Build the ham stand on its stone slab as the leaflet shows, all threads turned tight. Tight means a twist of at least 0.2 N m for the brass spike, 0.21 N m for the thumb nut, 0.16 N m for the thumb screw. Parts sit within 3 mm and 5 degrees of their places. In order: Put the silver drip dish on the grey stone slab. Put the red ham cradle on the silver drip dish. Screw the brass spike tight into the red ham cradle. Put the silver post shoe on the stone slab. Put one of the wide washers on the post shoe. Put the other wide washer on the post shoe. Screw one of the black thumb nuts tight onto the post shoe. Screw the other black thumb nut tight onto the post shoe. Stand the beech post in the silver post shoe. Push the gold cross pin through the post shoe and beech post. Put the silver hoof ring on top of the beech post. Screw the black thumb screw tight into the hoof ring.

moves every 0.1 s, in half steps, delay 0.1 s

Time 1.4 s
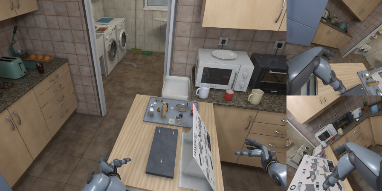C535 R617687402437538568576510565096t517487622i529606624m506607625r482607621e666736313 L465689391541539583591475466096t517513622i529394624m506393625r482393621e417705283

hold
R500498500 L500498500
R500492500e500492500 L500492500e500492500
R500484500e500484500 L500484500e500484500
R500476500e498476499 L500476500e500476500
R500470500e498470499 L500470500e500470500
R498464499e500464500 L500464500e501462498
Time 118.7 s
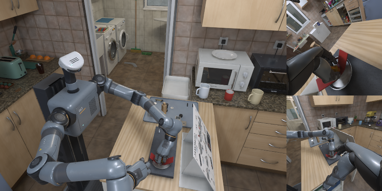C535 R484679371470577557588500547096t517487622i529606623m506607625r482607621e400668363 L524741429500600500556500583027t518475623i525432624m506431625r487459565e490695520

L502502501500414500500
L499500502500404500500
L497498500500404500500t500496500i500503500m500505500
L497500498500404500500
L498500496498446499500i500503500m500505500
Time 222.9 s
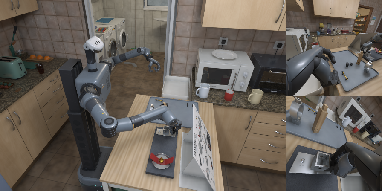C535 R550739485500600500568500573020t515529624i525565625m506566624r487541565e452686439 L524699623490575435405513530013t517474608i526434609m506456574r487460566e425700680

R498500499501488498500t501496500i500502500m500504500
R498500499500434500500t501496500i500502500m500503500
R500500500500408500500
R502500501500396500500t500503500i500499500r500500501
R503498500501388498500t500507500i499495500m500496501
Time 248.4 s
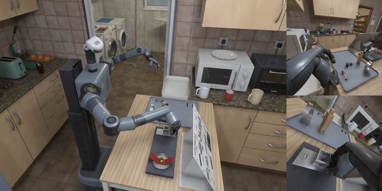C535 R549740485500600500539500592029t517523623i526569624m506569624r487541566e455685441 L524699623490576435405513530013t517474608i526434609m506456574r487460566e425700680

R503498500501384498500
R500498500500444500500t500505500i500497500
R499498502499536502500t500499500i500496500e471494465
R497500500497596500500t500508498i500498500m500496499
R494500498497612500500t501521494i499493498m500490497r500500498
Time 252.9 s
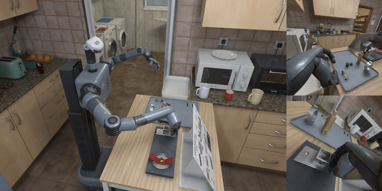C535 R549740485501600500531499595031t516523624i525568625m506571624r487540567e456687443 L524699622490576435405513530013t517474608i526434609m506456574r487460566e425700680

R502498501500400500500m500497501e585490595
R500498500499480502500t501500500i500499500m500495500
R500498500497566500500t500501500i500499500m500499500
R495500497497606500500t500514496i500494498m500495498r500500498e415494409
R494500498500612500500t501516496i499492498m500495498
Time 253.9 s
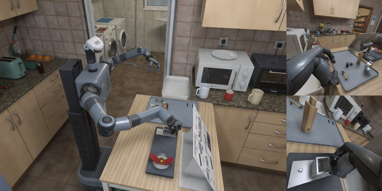C535 R550740485500600500579500561025t516525624i525566625m506567624r487540566e449682437 L524699623490575435405513530013t517474608i526434609m506456574r487460566e425700680

R501500498498416499500t501496500i500503500m500503500e543530532
R500500500501400498500t500499500
R500500500500388500500t500507500i499494500m500496501
R503498500500382500500t500507500m500495500
R502498501500416500500t500506500m500495500
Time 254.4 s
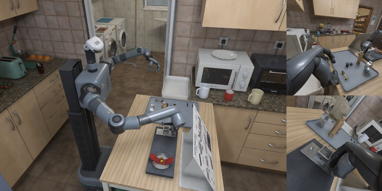C535 R549740485501600500505500600025t517526624i525566625m506568625r487540567e462688448 L524699622490576435405513530013t517474608i526434609m506456574r487460566e425700680

R500500500499508502500t500503499i500497499m500498499r500500499
R498500499496584502500t500516495i499493497m500494497r500500498e435500425
R495498497497610500500t502527491i499489496m500490496r500500497
R496498499501606498500t502518495i499491498m500494498r500500499
R499498502501584498500t502501500i500498500m500498500r500500501
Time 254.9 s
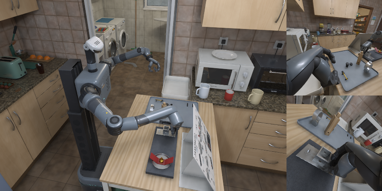C535 R550740485500600500539500592019t515530623i525565625m506565624r487540565e459688445 L524699622490576435405513530013t517474608i526434609m506456574r487460566e425700680

R500498503500558500500t502496501i500500501m500501500r500500502
R499498502500530500500t502495501i500501500m500501500
Ri500502500m500502500
Rt501497500i500503499m500503500
Rt500497500i500503500m500503500
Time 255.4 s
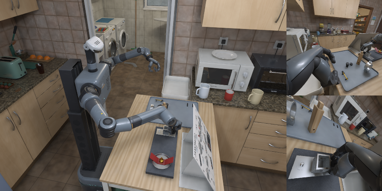C535 R549740485500600500569499572026t517524624i525567625m506567625r487540567e450686438 L524699623490576435405513530013t517474608i526434609m506456574r487460566e425700680

Rt500498500
R500500500t500500499i500503500
R500500500500488500500
R501502498500454500500
R501500498500420500500i500500499
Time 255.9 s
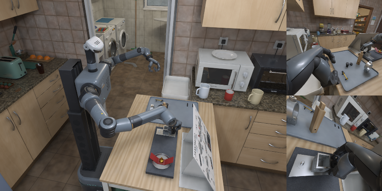C535 R549740485500600500564500577031t517523623i526571625m506570625r487540567e450686439 L524699623490576435405513530013t517474608i526434609m506456574r487460566e425700680

R500500500500404500500t499501500i500499500
R502500501500402500500t499504500i500495500m500496500e579502572
R503500500500402500500m500495500
R500496500500430500500t500504500i499494500m500495500
R497500500499510502500t500504500m500496500
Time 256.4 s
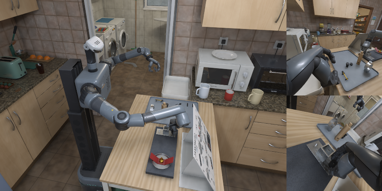C535 R550740485501600501484499599024t516526623i525566625m506566625r487540567e468688454 L524699623490576435405513530013t517474608i526434609m506456574r487460566e425700680

R498500499499582502500t501508499i500496499m500497499e433502424
R495500497500608500500t502520494i499492497m500492496r500500497
R496500499500610500500t502516495m500493497r500500498
R499500502500602500500t501502499i500497499m500497499r500500501
R499500502500592500500t501496501i500500501m500500501r500500502
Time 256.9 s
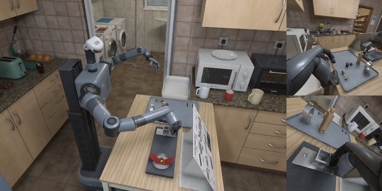C535 R550740485500600500555500584019t516529623i525565625m506564624r487540565e455687442 L524699622490576435405513530013t517474608i526434609m506456574r487460566e425700680

R499498502501556498500t501496501i500501501m500501501e470480479
R497500500501488498500t501496501i500502500m500502500
R498502499500434500500t500496500i500503499m500502499
R500502500500408500500i500503499m500503499
R500500500500396500500t501503500i500499500m500500499
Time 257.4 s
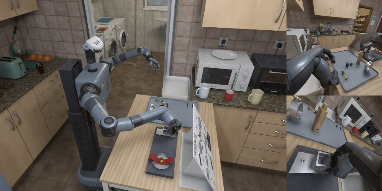C535 R549740485500600500556500583029t516523624i525568625m506568625r487540566e451685439 L524699622490576435405513530013t517474608i526434609m506456574r487460566e425700680

R500498500500388500500t501507500i500495500
R502496501500384500500m500500501
R502498501500442500500t500505500i500496500m500501501
R500500500499536502500t500510497i500495498m500496498r500500499e471496465
R497500498497596500500t501524492i499490497m500489496r500500497
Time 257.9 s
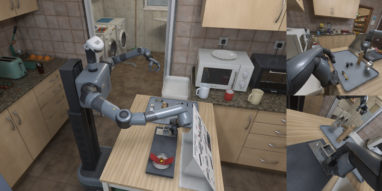C535 R550740485500600500486500599024t518526624i525564625m506568625r487540566e470688457 L525700623490575435405513529013t517474608i526434609m506456574r487460566e425700680

R494500498498612499500t503529489i499487495m500487495
R497498500501608498500t503513497i499493498m500496499r500500499
R500498503500596500500t502497501i500499500m500502501r500500502e440470453
R500498503500586500500t502496501i500501500m500503501
R499500502501534498500t502496500i500501500m500504500
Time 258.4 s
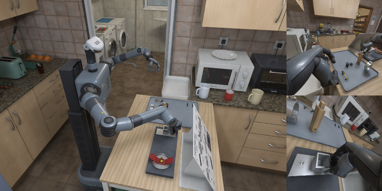C535 R550740485499600500572501569022t515527624i525565625m506566624r487540565e451684439 L524699623490575435405513530013t517474608i526434609m506456574r487460566e425700680

R498500499501468498500t501497500i500502500m500504500
R501500498498426499500t502496500i500503500m500503500
R503498500500404497500i500502500m500501500e558538546
R501500498501390498500t500504500i500497500m500498500r500500501
R501502498502384501500t500506500i500495500m500496500
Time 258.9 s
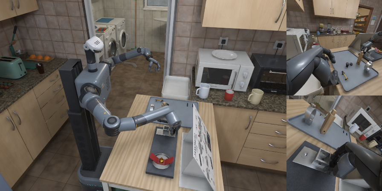C535 R549740485501600500534500594030t517523624i525568625m506571624r487540566e455687442 L524699623490576435405513530013t517474608i526434609m506456574r487460566e425700680

R502498501500392500500t500506500i500495500m500496500
R500498503499470502500t500504500i500499500m500496500
R500498500496560502500t499500500m500496501e453500445
R495500497497604500500t500513497i500494499m500496499r500500499
R494500498500612500500t502518495i499490497m500495497r500500498
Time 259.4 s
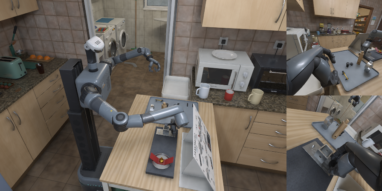C535 R550740485500600499512501599023t516526624i525566625m506564625r487540567e465689452 L525700623490575435405513530013t517474608i526434609m506456574r487460566e425700680

R497500500501606498500t502506499i500496499m500498499r500500499
R499500502498594499500t502497501i500501500m500501500r500500501e445470457
R500498503500572500500t501496501
R500500500501508498500t501496500i500502500m500502500
R500502497501446498500t501496500i500503500m500502500
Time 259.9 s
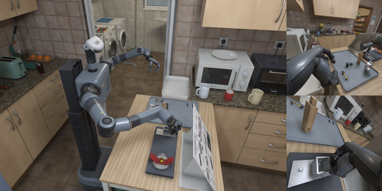C535 R550740485500600500579500562025t515526624i525566625m506567625r487540567e449684437 L524699623490575435405513530013t517474608i526434609m506456574r487460566e425700680

R500500497500414500500t501494500i500504500m500504500
R500498500500400500500t501496500
R502498501501390498500t500509499i499494499m500499500
R503498500500386500500t500513498m500495499r500500499
R502498501500420500500t500504500i500497500m500499500r500501500
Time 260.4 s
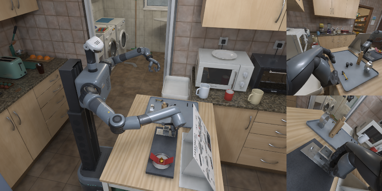C535 R549740485501600501504499600026t517525624i525567625m506569625r487540567e462688448 L524699623490576435405513530013t517474608i526434609m506456574r487460566e425700680

R499500502499508502500t500499500m500495500e497494493
R497500500497582500500t499504499i500498500m500499500
R495500497497610500500t501519494i499491497m500493497r500500498
R496498499500606500500t503522494i499489497m500493497
R499498502501586498500t503512497i500494498m500496498
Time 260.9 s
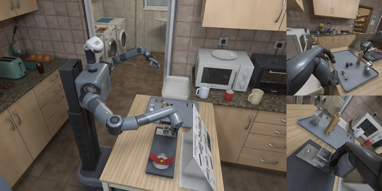C535 R549740485500600500539500592020t515529623i525565625m506566624r487541566e459688445 L524699622490576435405513530013t517474608i526434609m506456574r487460566e425700680

R500498503500560497500t502501500i500501499m500501500r500499501e460478470
R500498503500530497500t501495501i500504500m500504501r500499502
R499498502501510498500t501495500i500505500
R500500500500502500500t501495500m500503500r500500501
Rt501498500i500501500
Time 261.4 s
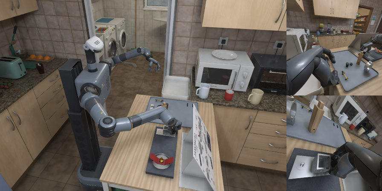C535 R549740485501600501569499572029t517524624i526570625m506569625r487540567e450684438 L524699623490576435405513530013t517474608i526434609m506456574r487460566e425700680

R500500500500488500500
R500498497500454500500t500501500
R500498497500424500500
R503498500500408500500
R504500501500404500500t500504500i500497500m500497500
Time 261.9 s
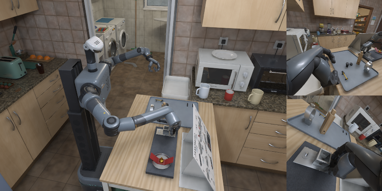C535 R549740485501600500537500593030t517524624i526570625m506571624r487540567e455686442 L524699623490576435405513530013t517474608i526434609m506456574r487460566e425700680

R502500501500402500500t500505500i500495500m500495500
R499498502500422500500t500505500i500495500
R499498502499500502500t500504500i500495500m500495500e503494502
R498500499497576500500t500507498i500497499m500498499r500500499e443496428
R495500497500610500500t501520494i499492497m500493497r500500497
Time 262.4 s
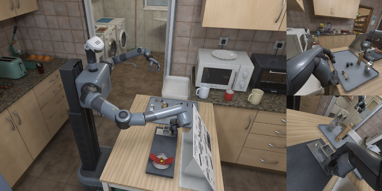C535 R550740485500600500495500600022t517526624i525565625m506564624r487540567e469688456 L525700623490575435405513529013t517474608i526434609m506456574r487460566e425700680

R496500499500612500500r500500498
R498500503500602500500t502504499i500496499m500497499r500500501
R500500503500590500500t502496501i500499500m500500501
R499498502501564498500t501495501i500501500m500501500e467476477
R497500500501502498500i500502500m500502500
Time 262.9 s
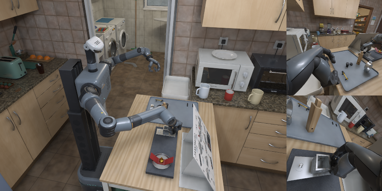C535 R550740485500600500576500565023t516526624i525566625m506565625r487540566e450684438 L524699623490575435405513530013t517474608i526434609m506456574r487460566e425700680

R498500499500446500500t501497500i500503500m500502500
R500500500500414500500t501496500i500503500m500503500e544540535
R502500501500396500500m500503500
R501502498500386500500t500507500i500495500m500499500
R503496500501382498500t500507500m500499500
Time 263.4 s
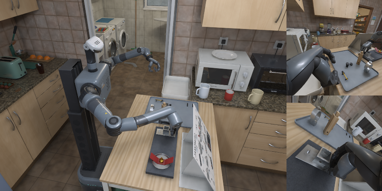C535 R549740485500600500524500597031t517522624i526570625m506570625r487540566e457688444 L524699622490576435405513530013t517474608i526434609m506456574r487460566e425700680

R502498501502426501500t500507500i499495500m500501500
R499498502499516502500t500504499m500498500
R498500499497586500500t501517495i500494498m500492498r500500498e429498419
R495500497497612500500t502529489i499488496m500486495r500500497
R497500500500610500500t502518494i499491497m500493497r500500499
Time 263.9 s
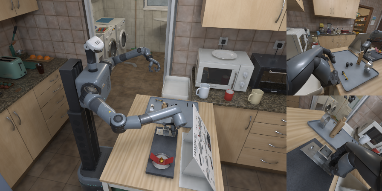C535 R550740485500600500522500598020t516529623i525565625m506565624r487540565e463689449 L524699623490575435405513530013t517474608i526434609m506456574r487460566e425700680

R499498504500600500500t502499501i500498500m500502500r500500501
R500498503498590499500t502495501i500501500m500504501r500500502
R499498502500542497500t502495501m500505501
R498500499501474498500t501496500i500502500m500504500
R501500498500428500500t501495500i500503500m500504500
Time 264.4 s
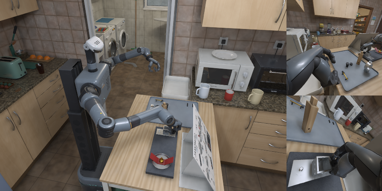C535 R549740485500600500576500565026t516526624i525567625m506570625r487540566e448685437 L524699623490575435405513530013t517474608i526434609m506456574r487460566e425700680

R503500500501406498500m500502500
R502500501501394498500t500504500i500497500m500499501
R501498498500386500500t500508500i499494500m500495500
R501498498500390500500m500495500
R500498503499460502500t500505500i500498500m500494500e533490540
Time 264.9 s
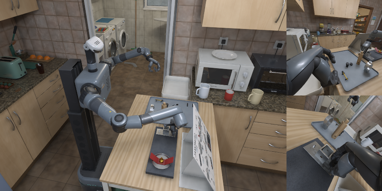C535 R550740485501600501494499600023t517527624i525566625m506569625r487540566e464689451 L524699623490576435405513530013t517474608i526434609m506456574r487460566e425700680

R499500502497552500500t500501499m500495500
R497500498497602500500t500514496i500494498m500497498
R495500497500612500500t502520494i499491497m500495497r500500498e413488418
R497500500500606500500t502508499i500496499m500498499r500500499
R500498503500596500500t502496501i500499500m500500501r500500501
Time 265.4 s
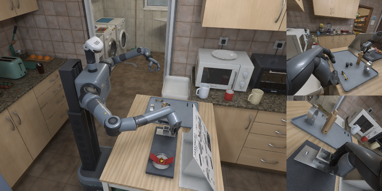C535 R550740485500600500548500587019t515530623i525566625m506566624r487540565e457687443 L524699622490576435405513530013t517474608i526434609m506456574r487460566e425700680

R500498503501578498500t501495501i500501500m500501501r500500501
R500500500501516498500t501496500i500502500m500502500
R500500497500452500500t501497500i500503500m500502500
R500500497500416500500t501495500i500504500m500504500
R500500500501400498500t501497500i500504500m500504500
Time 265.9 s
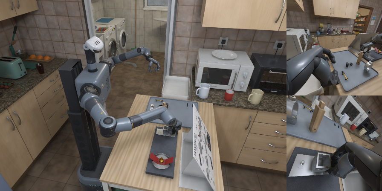C535 R549740485500600500561500579028t516523624i525568625m506568625r487540566e451685439 L524699622490576435405513530013t517474608i526434609m506456574r487460566e425700680

R502498501501390498500t500508499i499494499m500499499r500500501
R503498500500386500500t501511498i499494499m500495499r500501500
R502498501500412500500t500503500i500498500m500499500r500500501
R499500502499498502500t500499500i500499500m500496500e503492502
R497500500497578500500t499504499i500497499m500498499e439494426
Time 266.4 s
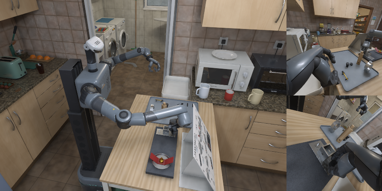C535 R550740485501600501482499598025t518526624i525566625m506568624r487540567e470688457 L525699623490576435405513529013t517474608i526434609m506456574r487460566e425700680

R495500497497610500500t501520494i499491497m500492497r500500497
R494500498500608500500t503523493i499489497m500492497
R499500502500588500500t503514496i499493498m500495498r500500498
R500498503501562498500t502502500i500500499m500501500r500500501
R499498502501534498500t501495501i500504500m500505501r500500502
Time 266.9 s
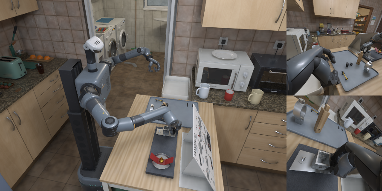C535 R550740485500600500562500578020t515529623i525566624m506565624r487540564e453685440 L524699623490576435405513530013t517474608i526434609m506456574r487460566e425700680

Rt501495500i500505500m500505501r500500502
R499500502t502495501m500504501
Rt501497500i500501500m500501500
R500500500498492499500t500499500
R501500498498458499500
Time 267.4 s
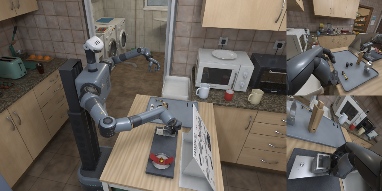C535 R549740485500600501569499572031t517523624i526570624m506570625r487540566e450684438 L524699623490576435405513530013t517474608i526434609m506456574r487460566e425700680

R501500498500426500500t500501500
R503500500502408501500e567510554
R502500501500404500500t500503500i500498500m500497500
R502498501500402500500t500505500i500496500m500495500
R500498500500418500500t500505500m500495500
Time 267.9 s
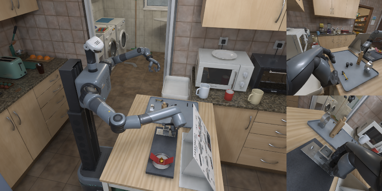C535 R550740485501600500503500600027t517525624i526569624m506568625r487540566e463687448 L525699623490576435405513530013t517474608i526434609m506456574r487460566e425700680

R499498502499492502500t500505500i500496500m500495500
R500500500497570500500t500499500i500496500e444500434
R495500497498606499500t500508498i500498500m500498499
R494500498500612500500t501513497i500496499m500496498r500500499
R497500500502604501500t501504499i500499499m500498499e431474442
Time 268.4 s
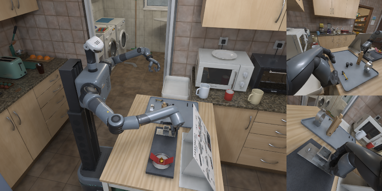C535 R550740485500600499534500594022t516527624i525566625m506566625r487540566e460687446 L524699622490576435405513530013t517474608i526434609m506456574r487460566e425700680

R500502503500592500500t500497501i500501500m500498500r500500501
R500500503501570498500t501496501m500499500r500500501
R498500499501508498500t501496500i500502500m500500499
R497502498500448500500t501497500i500503500m500501499
R500500500500416500500t501495500i500503500m500502499e545532534
